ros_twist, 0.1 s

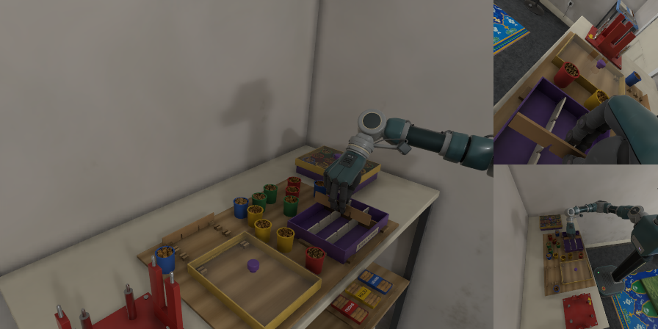R 509 -266 929, 1 7 -100, 1 100 7, 0, tips 15 39 124, 24 53 126, 6 54 125, -10 43 57, -22 41 52. Base. Camera 138 457 1412, 64 -64 -43, -70 -71 2

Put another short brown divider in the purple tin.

twist: {linear: {x: 0.005, y: 0.001, z: -0.014}, angular: {x: 0.03, y: -0.08, z: 0.00}}
gripper: {position: 0.000}
thumb: {thumb_x: 0.000, thumb_y: 0.000, thumb_z: 0.000}
index: {index_x: 0.000, index_y: 0.000, index_z: 0.000}
middle: {middle_x: 0.000, middle_y: 0.000, middle_z: 0.000}
ring: {ring_x: 0.000, ring_y: 0.000, ring_z: 0.000}
little: {little_x: 0.000, little_y: 0.000, little_z: 0.000}
cmd_vel: {linear: {x: 0.000, y: 0.000}, angular: {z: 0.00}}
